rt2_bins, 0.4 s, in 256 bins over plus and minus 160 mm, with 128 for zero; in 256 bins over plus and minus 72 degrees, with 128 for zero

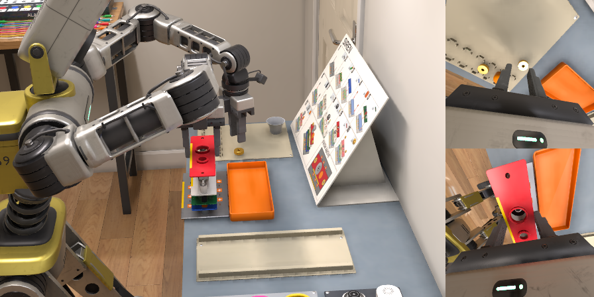R 349 83 113, 0 0 -100, 100 -6 0, 57. L 449 271 54, 0 0 -100, 34 -94 0, 34. Base. Camera 306 -1413 912, 5 88 -47, 100 -8 -5

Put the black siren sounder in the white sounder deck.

0 128 128 125 128 128 128 139 128 128 128 128 128 128 177 128 128 128
